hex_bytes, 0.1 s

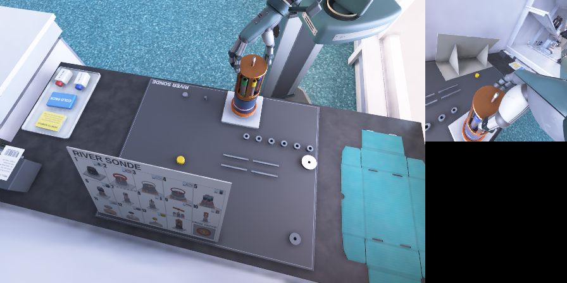R 107 463 422, 7 95 -32, -98 0 -20, 80, tips 15 0 124, 24 95 125, 6 95 125. Base. Camera 732, -2 93 36, 100 2 0

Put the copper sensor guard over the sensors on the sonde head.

7FF8027FC7FD80E80F50D800800800800800800800800800800800800
